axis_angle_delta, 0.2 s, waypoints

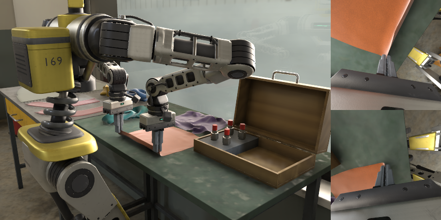R 236 -113 792, -3 0 -100, -100 7 3, 2. L 231 132 792, -3 0 -100, -98 -18 3, 2. Base. Camera -343 -896 1207, 59 76 -28, 78 -62 -1

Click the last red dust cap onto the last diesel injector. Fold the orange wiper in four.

right position: 0.6 -0.1 1.4; rotation: -0.08 1.00 0.00 1.0; gripper: 0.0
left position: 0.6 -0.1 1.5; rotation: -0.08 0.95 -0.32 1.6; gripper: 0.1
base: 0.0 0.0 0.0
